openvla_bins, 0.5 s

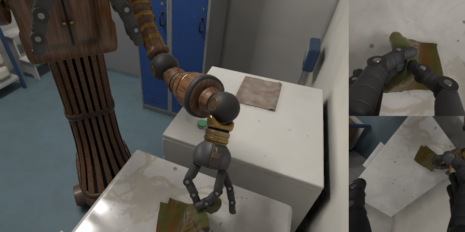R -136 -125 391, -1 77 63, 92 -25 31, 126, tips 0 -75 145, 23 74 147, 0 74 147, -23 74 147. L 65 206 591, -24 97 -1, -96 -23 19, 0, tips 0 9 143, 23 5 144, 0 -7 150, -23 -78 145. Camera 635, 1 -77 -63

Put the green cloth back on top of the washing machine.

128 128 128 128 128 128 255 128 128 128 128 128 128 128 128 128 128 128 128 191 118 141 132 85 90 0 128 128 128 128 128 128 128 128 128 128 128 128
